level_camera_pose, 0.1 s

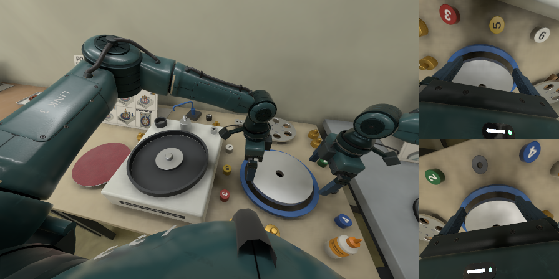R 335 408 259, -8 100 2, -22 0 -98, 110. L 135 406 303, 8 100 -2, 21 0 98, 110. Base. Head 12 45. Camera 1267, 0 71 71, 100 0 0
R584602315492600502478500402110 L534601326508600498521500598110 B500500500 E500500

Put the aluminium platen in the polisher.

R583606315 L534606326508600498522500598110
